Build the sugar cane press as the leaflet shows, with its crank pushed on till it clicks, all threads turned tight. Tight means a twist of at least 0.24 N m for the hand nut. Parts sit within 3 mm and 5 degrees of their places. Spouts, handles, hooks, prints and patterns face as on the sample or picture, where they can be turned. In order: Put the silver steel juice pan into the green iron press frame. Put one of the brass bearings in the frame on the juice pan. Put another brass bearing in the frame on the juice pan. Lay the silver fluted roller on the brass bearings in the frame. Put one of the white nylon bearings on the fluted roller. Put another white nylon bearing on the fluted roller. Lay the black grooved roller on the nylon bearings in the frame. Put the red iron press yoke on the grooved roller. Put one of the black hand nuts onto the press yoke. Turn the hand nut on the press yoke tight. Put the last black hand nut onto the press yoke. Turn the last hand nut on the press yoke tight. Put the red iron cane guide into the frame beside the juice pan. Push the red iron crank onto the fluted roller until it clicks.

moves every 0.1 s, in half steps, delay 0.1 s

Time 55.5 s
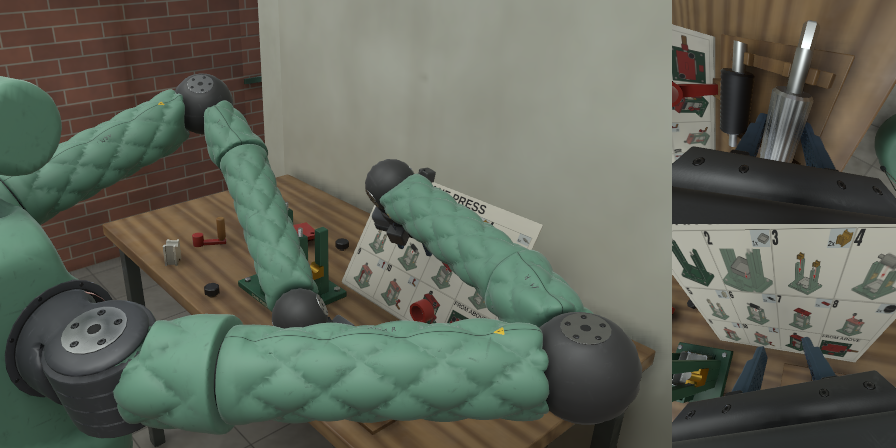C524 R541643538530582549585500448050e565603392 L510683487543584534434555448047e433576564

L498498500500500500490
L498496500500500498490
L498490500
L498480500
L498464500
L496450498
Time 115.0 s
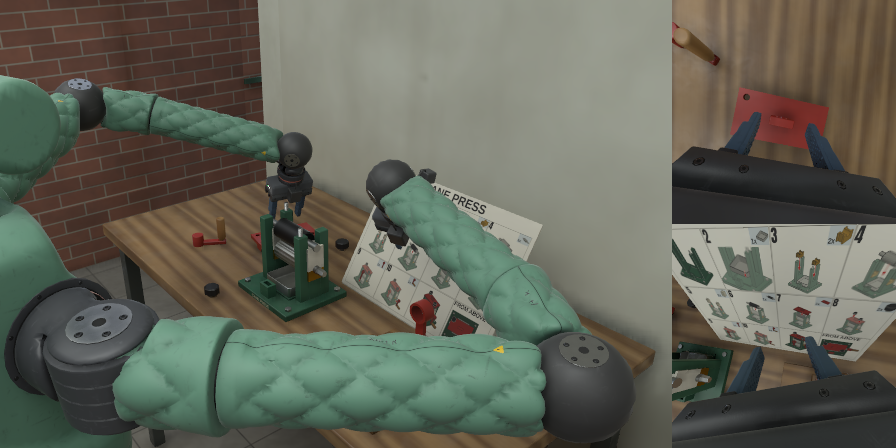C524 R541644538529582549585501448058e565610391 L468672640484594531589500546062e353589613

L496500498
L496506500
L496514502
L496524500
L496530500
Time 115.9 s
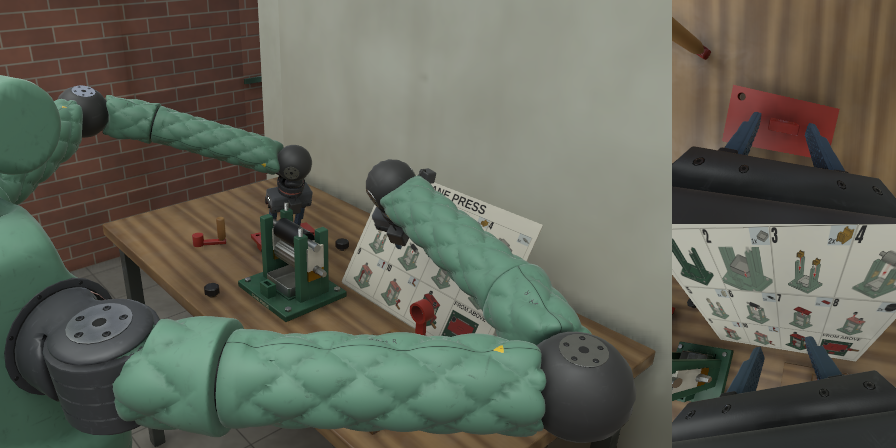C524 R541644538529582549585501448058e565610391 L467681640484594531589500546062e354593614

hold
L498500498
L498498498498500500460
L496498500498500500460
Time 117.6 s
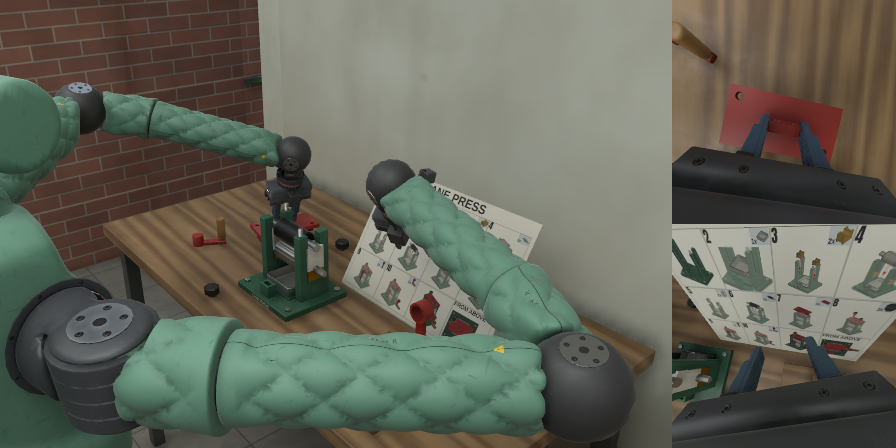C524 R541644538529582549585501448058e565610391 L467675640485594530589500546040e352591614

hold
hold
hold
hold
L499480494500506500500
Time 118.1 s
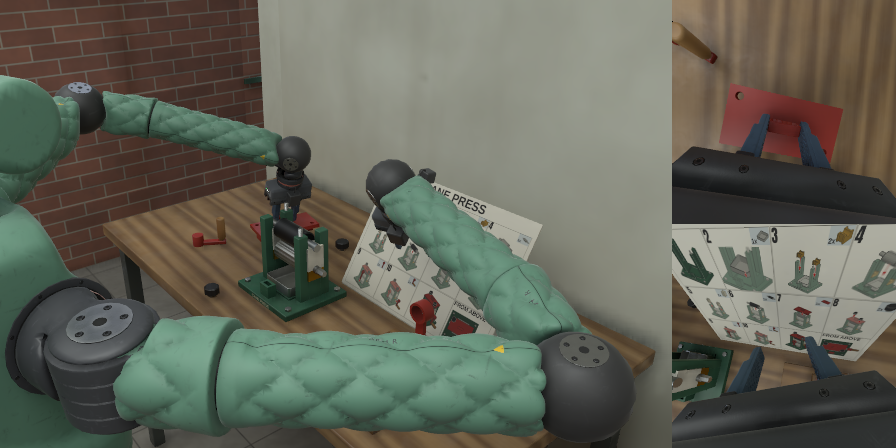C524 R541643538529582549585501448058e565610391 L467675640485594530589500546040e352591614

L500466486500512500500
L501448476502518500500
L503436468502524500500e503476494
L506424462500532500500e499472494
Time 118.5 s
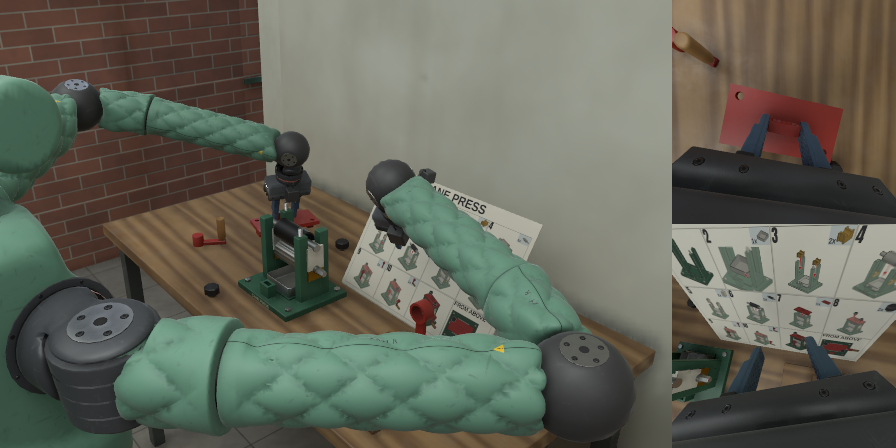C524 R541644538529582549585501448058e565610391 L467670638487594531592500538040e350589613

L506418460500536500500e497472494
L506416458500536500500e497468492
L506416460500534500500e497470492
L506414460500536500500e495476493
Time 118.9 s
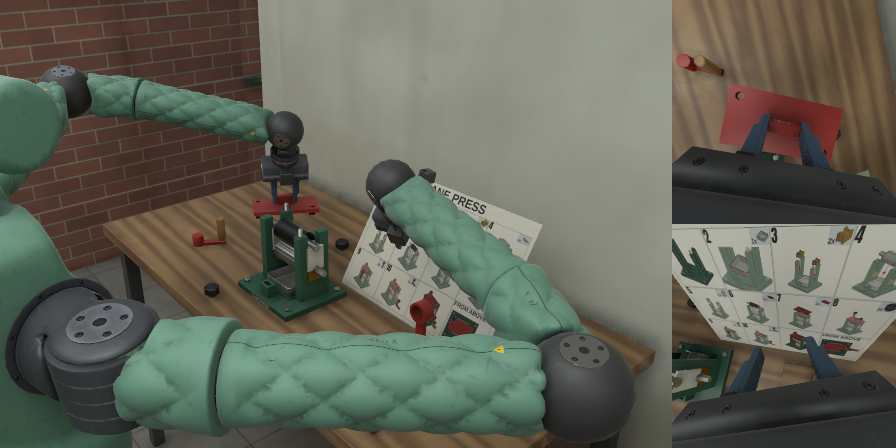C524 R541644537529582549585501448058e565610391 L469654629495594533599500513040e346580612

L506418458500536500500e495478493
L507416456502536498500e497474492
L507420454502536498500e499476492
L507426452500536500500e501482494
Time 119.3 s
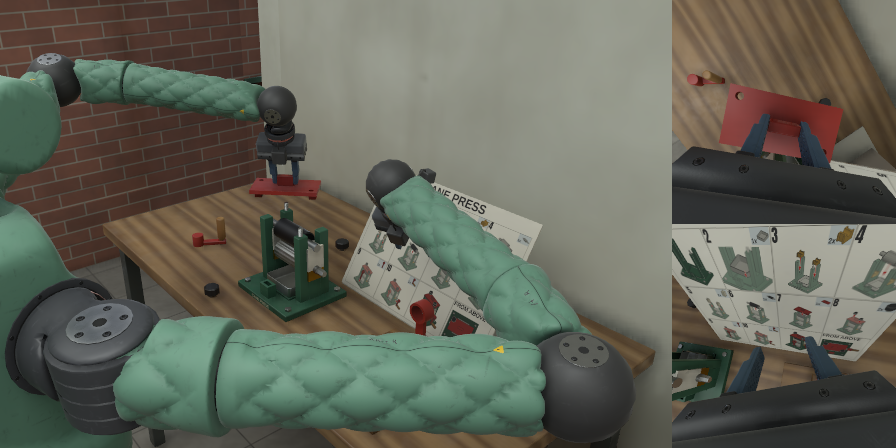C524 R541644538529582549585501448058e565610391 L471638620505594534599500485040e342574610

L508440449500534500500e504490496
L510450445500534498500e506492497
L509462439500536500500e510494497
L509478433500536500500e512504501
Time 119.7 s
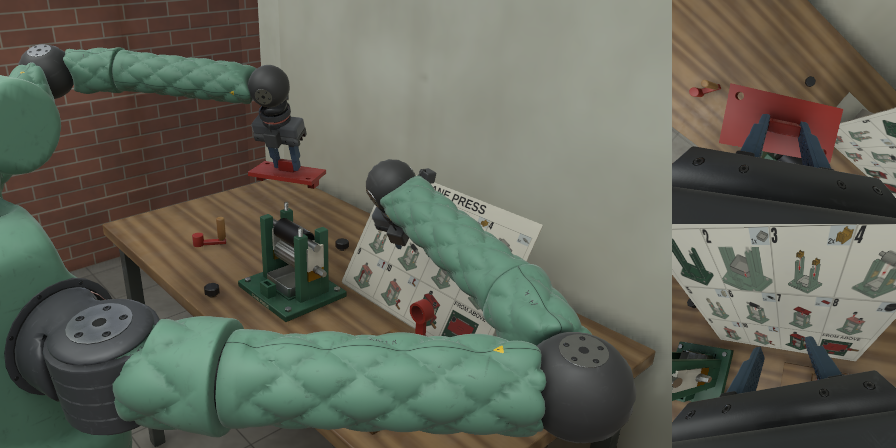C524 R541644538529582549585501448058e565610391 L473626609514594531591500458040e340569608

L510492425500536500500e516506502
L510502423500536500500e520508502
L508510424500534500500e522514504
L507518432500530500500e521518506
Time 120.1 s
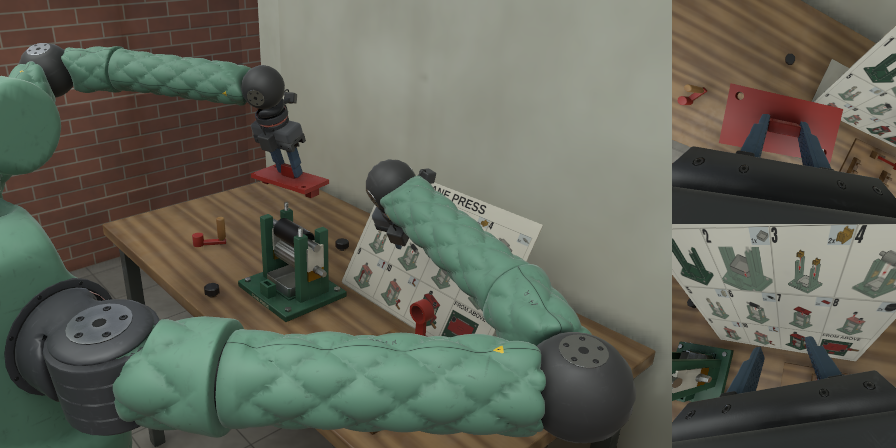C524 R541644538529582549585501448058e565610391 L476625593521594526576501435040e341569608

L506520446500522498500e521520506
L502520466500512498500e522518504
L498522480500506500500e515518506
L497520492e513518505
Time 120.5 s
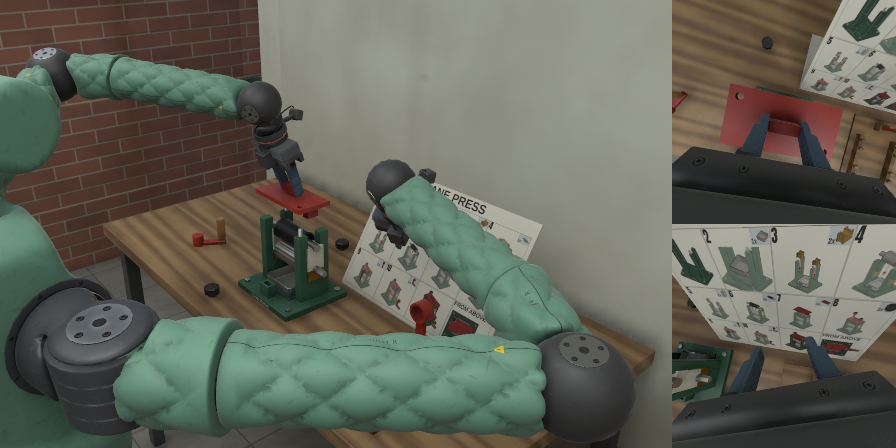C524 R541644538529582549585501448058e565610392 L478631581526594521563500422040e343572609

L496514496e512516505
L496508498e512512503
L496502498e510510503
Le510506501
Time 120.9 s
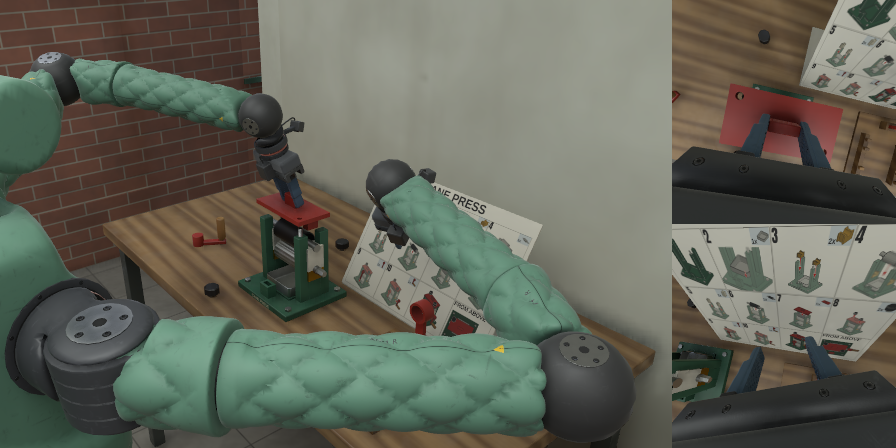C524 R541644538529582549585501448058e565610392 L478636580526594521562500422040e344574610

hold
hold
L496492500500500498500
L498494500
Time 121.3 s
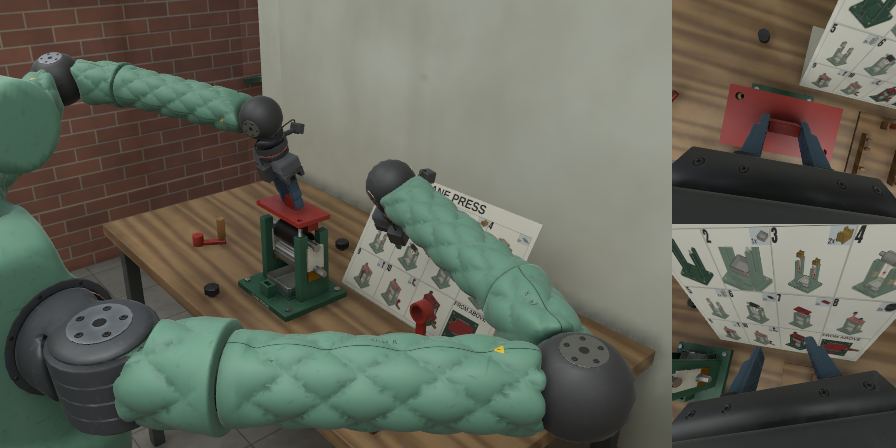C524 R541644538529582549585501448058e565610391 L478637580526594521562500422040e345574610

L496496500502500498500
L496500500
L496502500
L496502498
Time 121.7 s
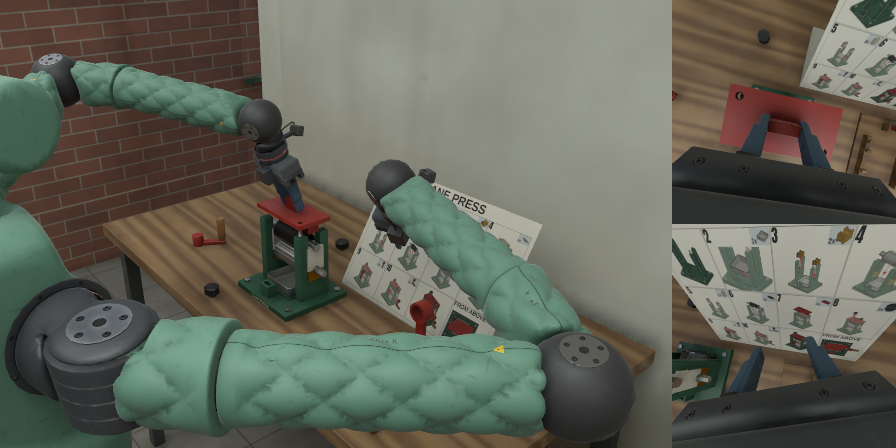C524 R541644538529582549585501448058e565610392 L478639580526594522562500422040e344575610

L496502498
L496502498
L496500500
L496500500
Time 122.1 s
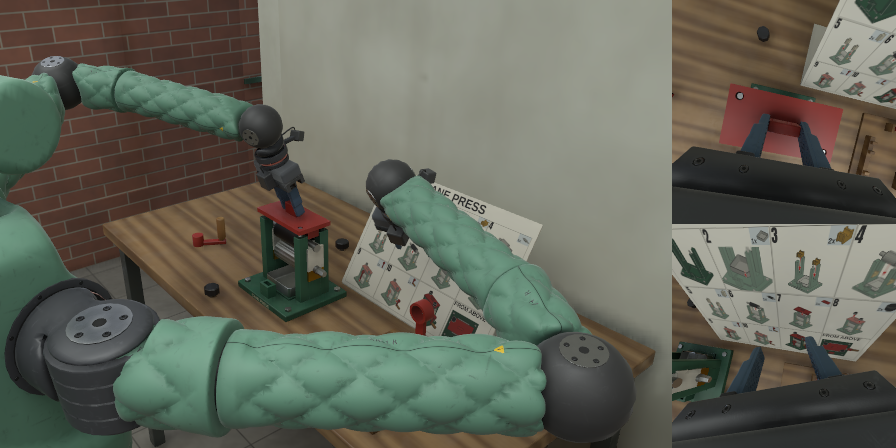C524 R541644538529582549585501448058e565610391 L478641580526594522562500422040e345576611

L496500498
L496500498
L496500498
L496498498
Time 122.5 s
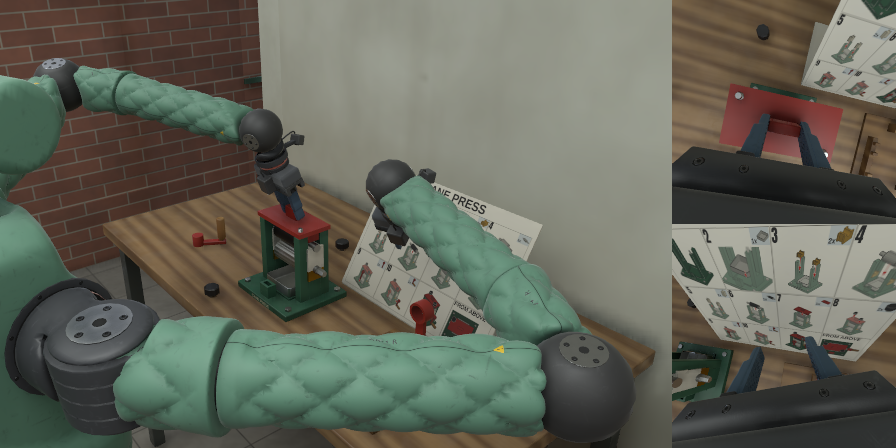C524 R541644538529582549585501448058e565610391 L478644580526594522562501422040e345577611

hold
hold
L496490500
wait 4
L498498498500500500512
hold
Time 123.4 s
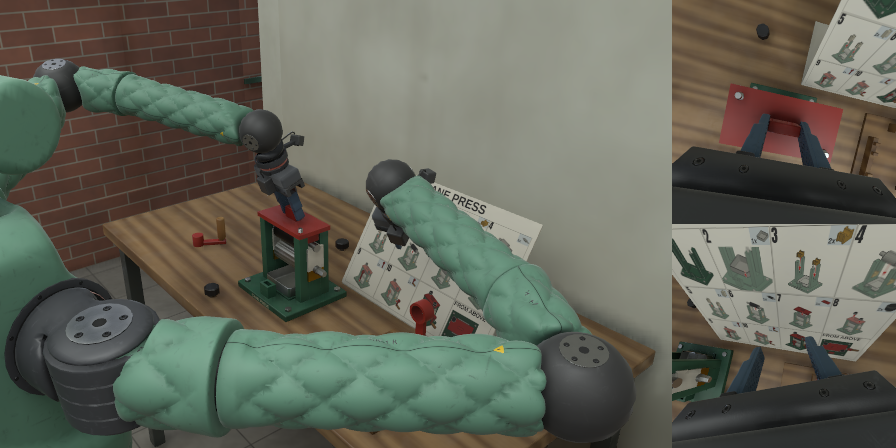C524 R541644538529582549585501448058e565610392 L478644580526594522562500422040e345578611

hold
hold
L496500502
hold
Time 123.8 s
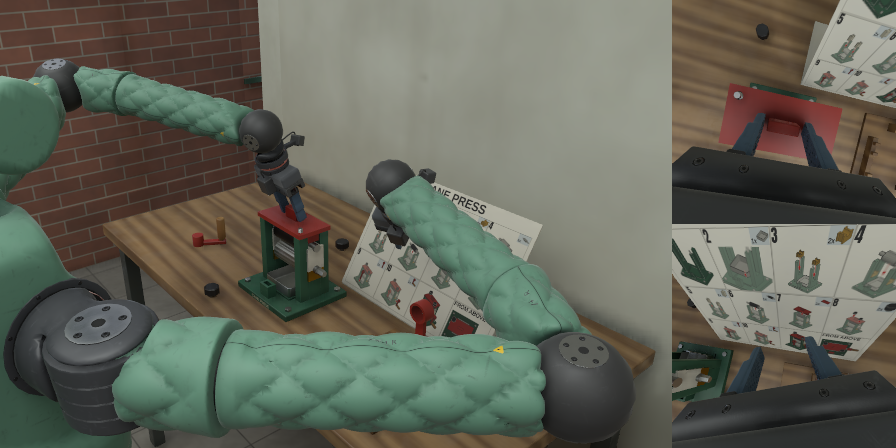C524 R541644537529582549585501448058e565610392 L478644580526594522562500422052e345578611

hold
hold
L494488497
L490480495
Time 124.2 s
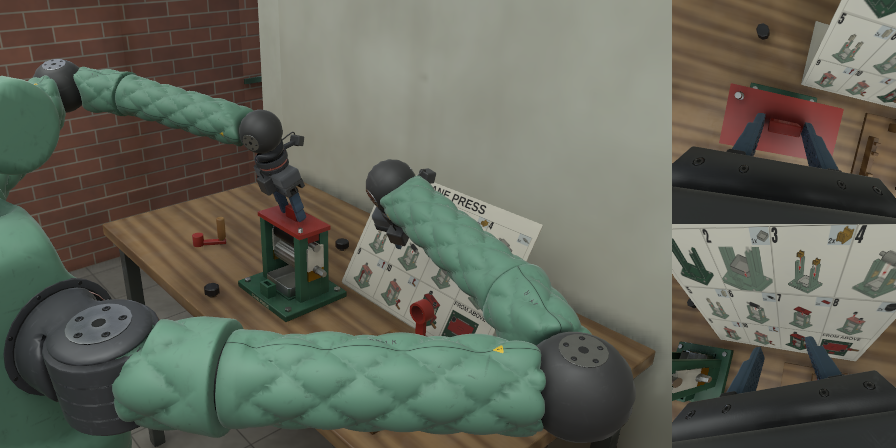C524 R541644538529582549585501448058e565610392 L478644580526594522562500422052e345578611

L473476493498498502500
L453476491496494504504
L433492491491488507500
L414512491489484509500e451508503
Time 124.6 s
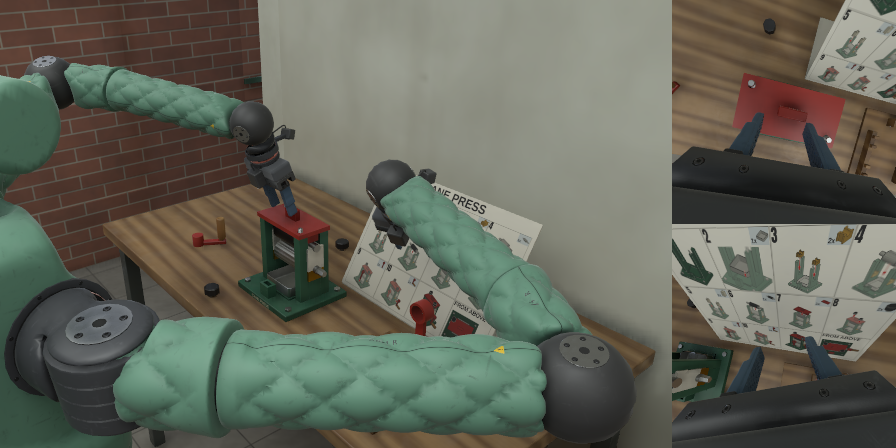C524 R541644537529582549585501448058e565610392 L471639579524595520565500424056e341576611

L407536488489482511500
L409554488487480513500
L417566487485482512500
L421574489485482512500
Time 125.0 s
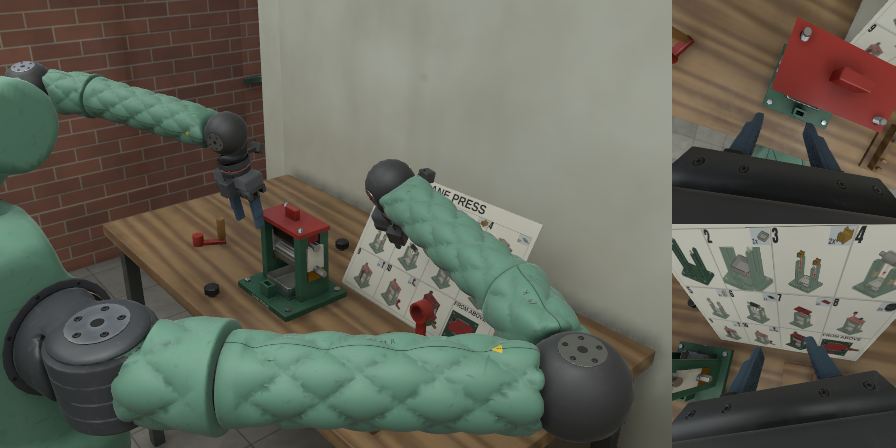C524 R541643538529582549585501448058e565610392 L452649577513598514575499434056e328579612

L427576490487482511500e463540506
L429580488487482511500
L439576491487484509500
L452572493489486507500
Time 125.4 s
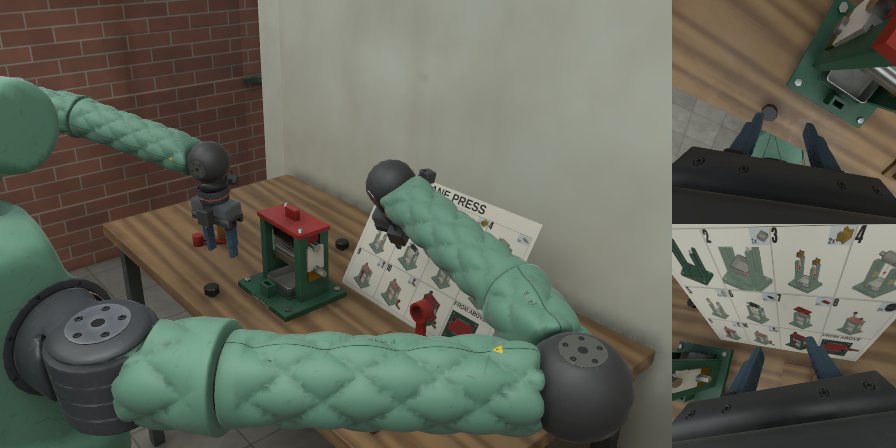C524 R541644538529582549585501448058e565610391 L436667575504600505583499445056e317588613

L466562494493490505500
L478550496496496504500e502526504
L490532497498498502500
L496518498
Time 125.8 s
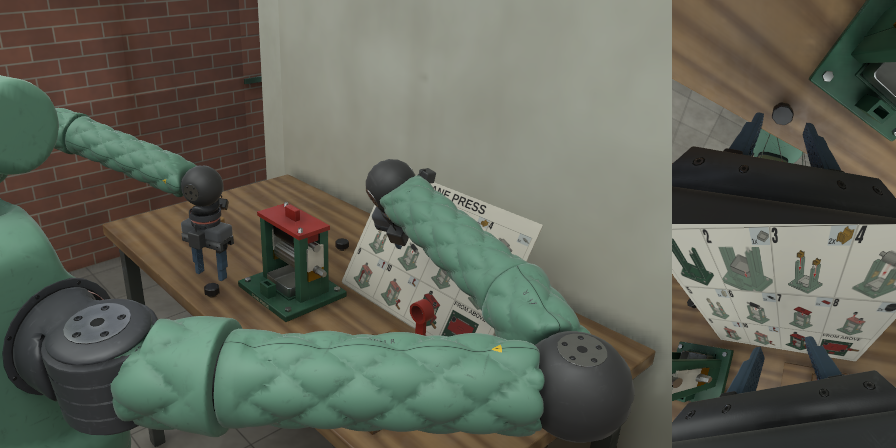C524 R541643538529582549585501448058e565610391 L430680574500600500587500450056e313596614

hold
L498500500
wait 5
L498498502
hold
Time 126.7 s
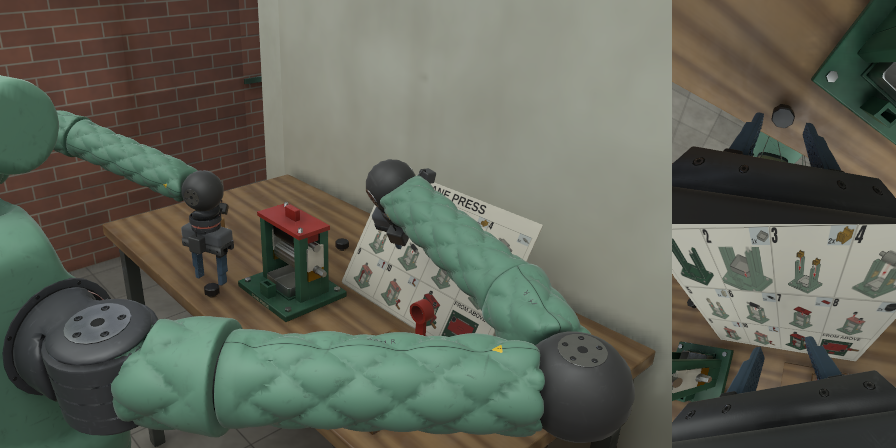C524 R541644538529582549585501448058e565610391 L430682574500600500587500450056e314598614

hold
hold
L496504498
L496512498
L496520500500498500500
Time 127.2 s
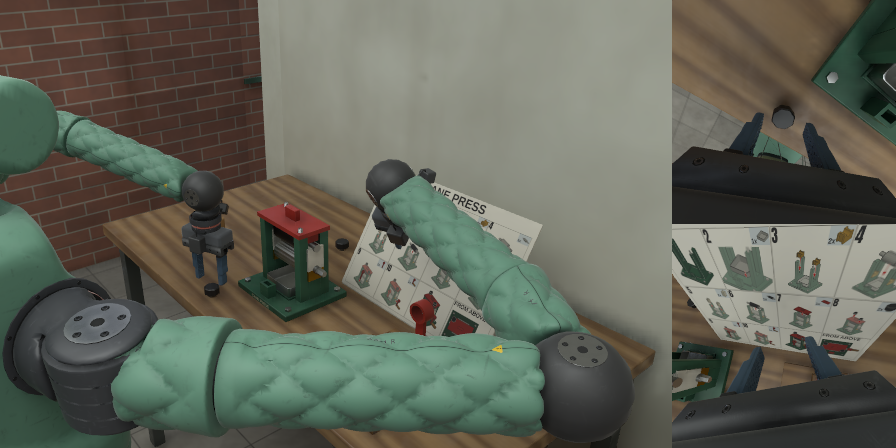C524 R541643538529582549585501448058e565610391 L430682574500600500587500450056e314598615

L496526500
L496526500500498500500
L498522500
L498516500
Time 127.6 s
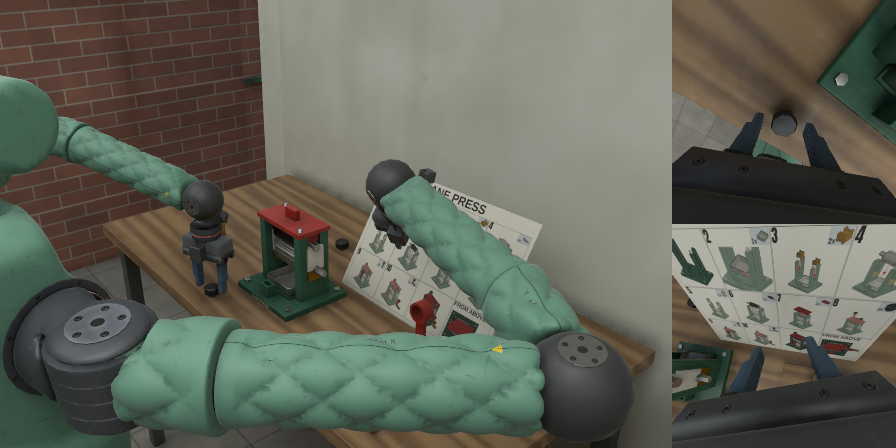C524 R541644538529582549585501448058e565610391 L430688574500600500587500451056e314601615

L498510500
hold
hold
L498498500502500498460
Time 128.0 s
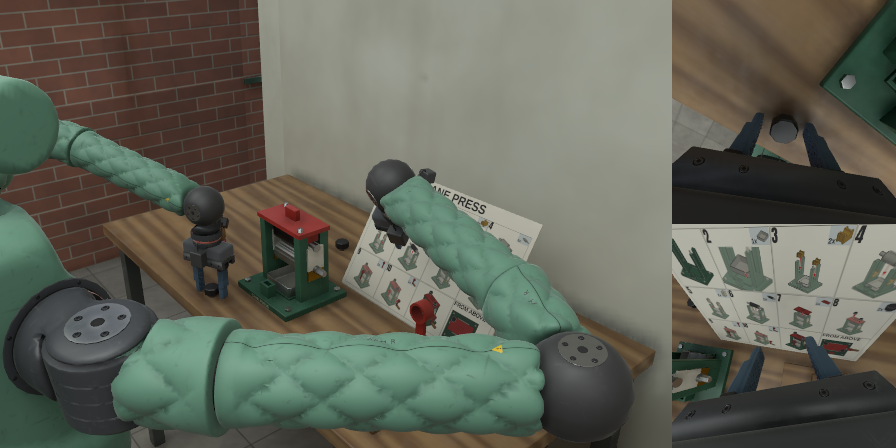C524 R541643538529582549585501448058e565610391 L430691574500600500588500452056e315603615

L498498500502500498460
L496498500500500500460
L496496498500500500460
L498498498500500500465
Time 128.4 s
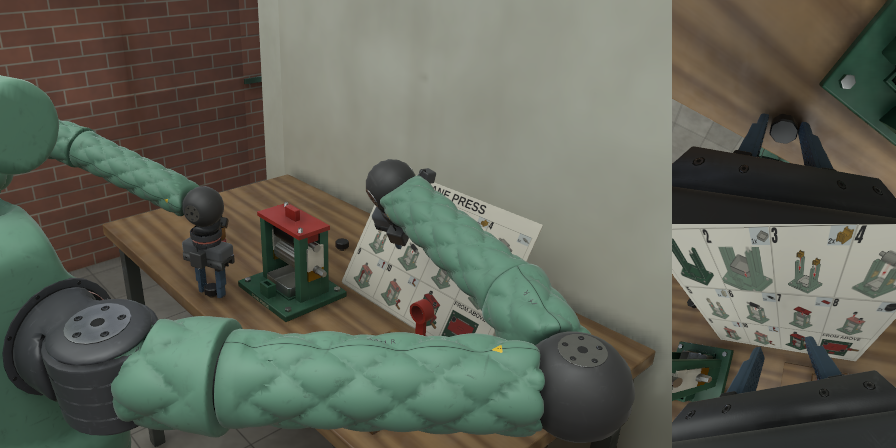C524 R541643538529582549585501448058e565610391 L430691574500600500588500452035e315603615

L498498500e510498501
L498496500
L498490500
L498484500
